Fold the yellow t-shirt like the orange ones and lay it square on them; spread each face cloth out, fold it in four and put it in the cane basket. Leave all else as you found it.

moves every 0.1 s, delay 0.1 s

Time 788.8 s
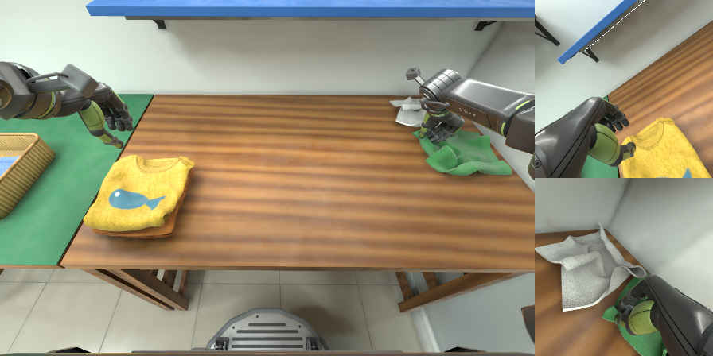C552 R623619384502600508595496531000t516538625i521552626m508552626r488547622l472549609e601553297 L428575333505599510500510401029t515475624i521431626m504431626r488430622l472428609e369540252 E500552

hold
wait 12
R498496498
R495491496501500500500
R491485493503500500500
R488479489503499499500
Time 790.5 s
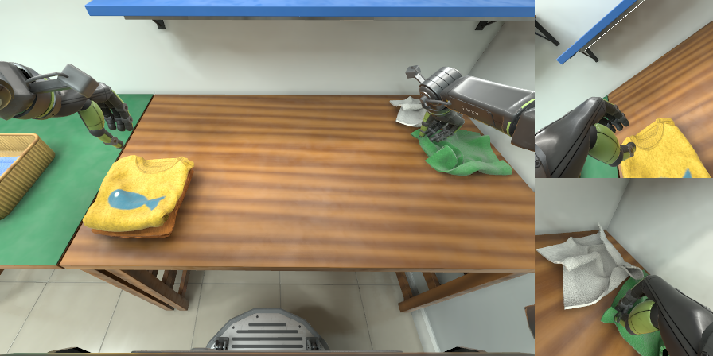C552 R621617382502600509595496531000t516538625i522552626m509553626r488547622l472549609e602551296 L428575333505599510500510401029t515475624i521431626m504431626r488430622l472428609e369540252 E500552

R486479487502499499500
R486483486501499499500
R485487484500499499500
R485489481500498499500
R484491479500497499500
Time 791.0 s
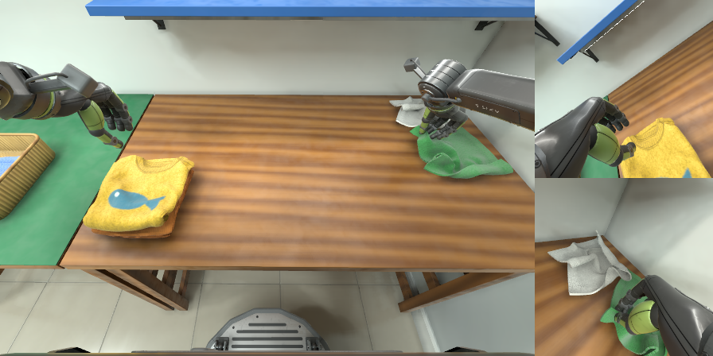C552 R613608375504599512594492533000t516538625i522552626m509553626r488547622l472549609e609545289 L428575333505599510500510401029t515475624i521431626m504431626r488430622l472428609e369540252 E500552

R484491477501497499500
R483491476500497499500
R484491476500497500500
R484491477500496500500
R485490478500496500500
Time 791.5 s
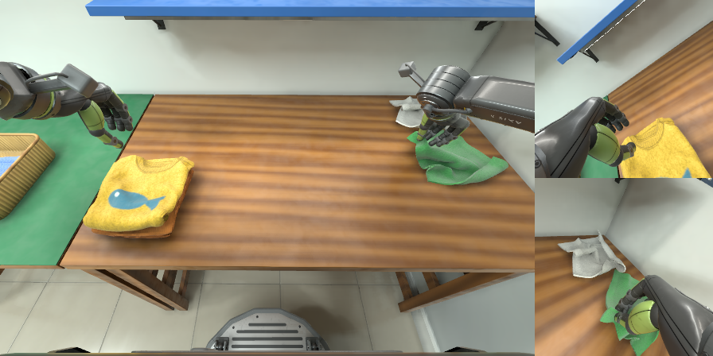C552 R605604363505599513592491538000t516538625i522552626m509553626r488547622l472549609e616542282 L428575333505599510500510401029t515475624i521431626m504431626r488430622l472428609e369540252 E500552

R485489480500496500500
R485487481500496500500
R486486482499496500500
R486484483499496500500
R487483484499496500500
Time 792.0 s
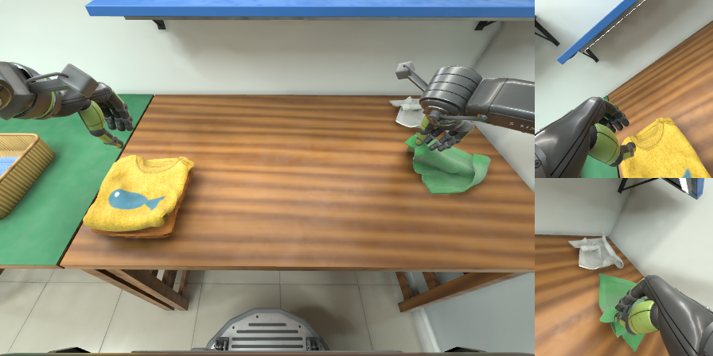C552 R596596352504599514588490546000t516538625i522552626m509553626r488547622l472549609e620539275 L428575333505599510500510401029t515475624i521431626m504431626r488430622l472428609e369540252 E500552

R487482484500495500500
R486482484500495500500
R487480485499495500500
R487479485499495500500e501490494
R487479485499494500500
